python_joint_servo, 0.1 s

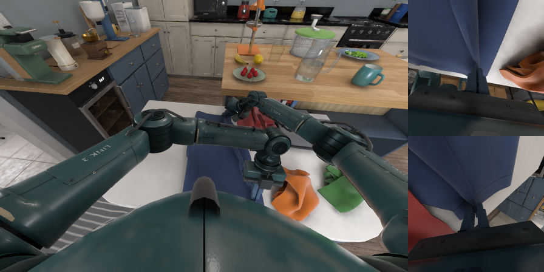R joints 63 24 -69 56 -98 47 -144, 671 -112 838, 43 48 -77, 12 81 58, 8. L joints 74 -18 -98 74 96 -85 -98, 260 -171 841, -34 5 -94, -15 -99 0, 2. Torso joints 386. Base. Head 0 49. Camera 107 0 1312, 66 0 -75, 0 -100 0
right.servo_j([1.101, 0.421, -1.197, 0.978, -1.713, 0.821, -2.514])
right.gripper.move(0.008)
left.servo_j([1.290, -0.308, -1.712, 1.283, 1.680, -1.486, -1.702])
left.gripper.move(0.002)
torso.move(0.386)
base.move(0.000, 0.000, 0.000)
head.move(0.001, 0.852)

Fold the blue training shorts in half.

right.servo_j([1.093, 0.418, -1.193, 0.961, -1.700, 0.819, -2.542])
left.servo_j([1.267, -0.324, -1.727, 1.252, 1.664, -1.471, -1.715])
